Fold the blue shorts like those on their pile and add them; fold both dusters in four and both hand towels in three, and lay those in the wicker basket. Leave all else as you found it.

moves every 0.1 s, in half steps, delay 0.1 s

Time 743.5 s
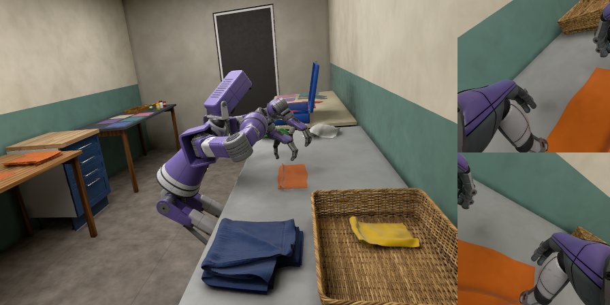C517 R554621611502600502590499457060t515510624i521584625m504584625r487585622e501586551 L580621657498600498417500556060t515491624i521416625m504416625r488415621e551596744

R482504520503524499500e519468520 L510506469497532501500
R482506520502524501500e520464523 L507506470497532501500
R482506520501524498500e521464525 L506504472497532501500
R485508519501524498500e521464527 L505508474497532501500
R487508518503524499500e519462531 L504510473498532499500
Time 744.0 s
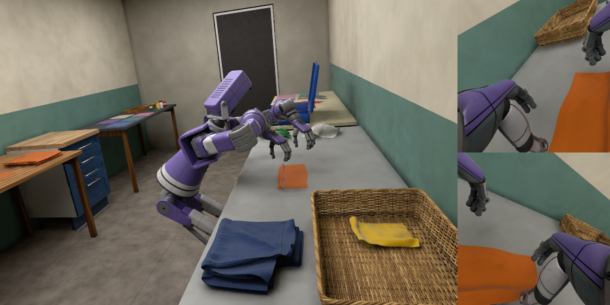C517 R549622616504600503579498439060t515510624i521584625m504584625r487585622e507579557 L583622649496600497436500577060t515491624i521416625m504416625r488415621e553598739

R491508520503524499500e523470532 L504508473498530499500
R493508519501524498500e524474533 L501508474499530502500
R494510517500524500500e523474532 L500510476499532502500
R497508516502524501500e521476536 L498508475497532501500
R501508518501522498500e520476533 L497510477497532501500
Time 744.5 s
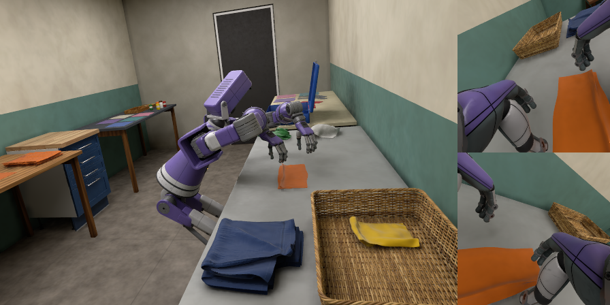C517 R547625621506600503563499422060t515510624i521584625m504584625r487585622e513571566 L583625642494600497461500592060t515491624i521416625m504416625r488415621e555601733

R502510519501524498500e520474538 L493510477499532502500
R505512518501524498500e520480538 L491512476498532504500
R507512519501524498500 L490512478498532504500
R507512519499524497500 L488512477499532502500
R507514519499524497500e523492541 L487514476499532502500
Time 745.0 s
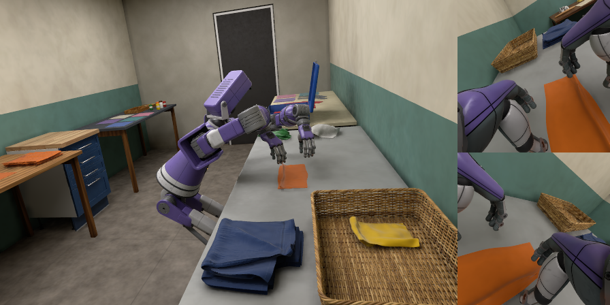C517 R548627626508600502545498411060t515510624i521584625m504584625r487585622e518566575 L581627636491600498490501599060t515491624i521416625m504416625r488415621e556604726

R509518519500524496500e518482543 L486518478499532502500
R510518518502524496500e517488541 L485518480498532504500
R509518515501524498500 L485518484498530504500
R509522515501524498500 L485522484499532502500
R508526512499524497500 L486526487499530502500
